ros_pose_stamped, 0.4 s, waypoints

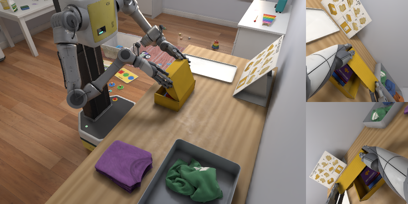R 560 -40 973, 48 85 -23, 75 -53 -38, 40, tips 30 104 101, 29 156 104, 5 166 109, -20 156 105. L 561 35 974, 46 -86 -23, -77 -51 39, 40, tips 30 -105 101, 29 -155 104, 5 -166 109, -19 -156 106. Base. Camera 993 -929 1633, -37 63 -68, 86 50 0
right_pose: {position: {x: 0.5596, y: -0.0395, z: 0.9734}, orientation: {x: -0.742, y: -0.248, z: -0.464, w: 0.414}}
right_gripper: {position: 0.0405}
right_thumb: {thumb_x: 0.0304, thumb_y: 0.1045, thumb_z: 0.1010}
right_index: {index_x: 0.0289, index_y: 0.1559, index_z: 0.1039}
right_middle: {middle_x: 0.0048, middle_y: 0.1664, middle_z: 0.1091}
right_ring: {ring_x: -0.0198, ring_y: 0.1561, ring_z: 0.1053}
left_pose: {position: {x: 0.5614, y: 0.0351, z: 0.9739}, orientation: {x: 0.740, y: -0.259, z: 0.455, w: 0.421}}
left_gripper: {position: 0.0399}
left_thumb: {thumb_x: 0.0304, thumb_y: -0.1046, thumb_z: 0.1012}
left_index: {index_x: 0.0289, index_y: -0.1554, index_z: 0.1044}
left_middle: {middle_x: 0.0048, middle_y: -0.1659, middle_z: 0.1093}
left_ring: {ring_x: -0.0191, ring_y: -0.1558, ring_z: 0.1061}
base: {forward: 0.0000, left: 0.0000, turn_left: 0.000}

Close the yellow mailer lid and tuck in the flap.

right_pose: {position: {x: 0.5318, y: -0.0386, z: 0.9364}, orientation: {x: -0.683, y: -0.304, z: -0.532, w: 0.397}}
right_gripper: {position: 0.0357}
right_thumb: {thumb_x: 0.0304, thumb_y: 0.1044, thumb_z: 0.1004}
right_index: {index_x: 0.0270, index_y: 0.1518, index_z: 0.1080}
right_middle: {middle_x: 0.0039, middle_y: 0.1623, middle_z: 0.1139}
right_ring: {ring_x: -0.0187, ring_y: 0.1564, ring_z: 0.1051}
left_pose: {position: {x: 0.5337, y: 0.0355, z: 0.9370}, orientation: {x: 0.678, y: -0.312, z: 0.528, w: 0.404}}
left_gripper: {position: 0.0384}
left_thumb: {thumb_x: 0.0302, thumb_y: -0.1036, thumb_z: 0.1020}
left_index: {index_x: 0.0281, index_y: -0.1555, index_z: 0.1043}
left_middle: {middle_x: 0.0039, middle_y: -0.1612, middle_z: 0.1145}
left_ring: {ring_x: -0.0195, ring_y: -0.1554, ring_z: 0.1065}
base: {forward: 0.0000, left: -0.0001, turn_left: 0.001}
